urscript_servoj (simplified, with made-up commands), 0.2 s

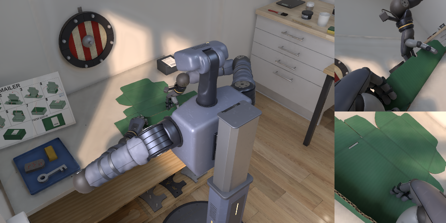R joints 79 49 -96 113 59 -68 70, 487 -164 31, -27 6 -96, 96 3 -27, 96, tips 16 -10 123, 21 103 125, 4 104 123, -12 103 122, -28 102 103. L joints 36 53 -76 114 -72 -11 123, 468 43 33, 43 -57 -70, -42 56 -71, 14, tips 15 -32 124, 21 -62 125, 4 -60 125, -13 -63 122, -28 -65 109. Torso joints 628. Base. Camera -621 634 1143, 64 -43 -64, -58 -81 -3
right: servoj([1.3843, 0.8600, -1.6774, 1.9726, 1.0283, -1.1878, 1.2246])
right: rq_move(0)
right: set_thumb([0.016, -0.010, 0.123])
right: set_index([0.021, 0.103, 0.125])
right: set_middle([0.004, 0.104, 0.123])
right: set_ring([-0.012, 0.103, 0.122])
right: set_little([-0.028, 0.102, 0.103])
left: servoj([0.6362, 0.9268, -1.3203, 1.9973, -1.2576, -0.1914, 2.1429])
left: rq_move(218)
left: set_thumb([0.015, -0.032, 0.124])
left: set_index([0.021, -0.062, 0.125])
left: set_middle([0.004, -0.060, 0.125])
left: set_ring([-0.013, -0.063, 0.122])
left: set_little([-0.028, -0.065, 0.109])
set_torso([0.628])
set_base([0.000, 0.000, 0.0000])

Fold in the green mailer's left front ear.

right: servoj([1.3686, 0.8520, -1.6881, 1.9381, 1.0801, -1.1808, 1.1908])
right: set_thumb([0.015, -0.009, 0.123])
right: set_middle([0.004, 0.103, 0.127])
right: set_ring([-0.012, 0.104, 0.122])
left: servoj([0.4490, 0.8285, -1.0407, 1.9565, -1.4439, 0.0293, 2.2304])
left: rq_move(216)
left: set_thumb([0.014, -0.032, 0.124])
left: set_middle([0.004, -0.062, 0.125])
left: set_ring([-0.013, -0.064, 0.122])
set_base([0.000, 0.000, -0.0001])
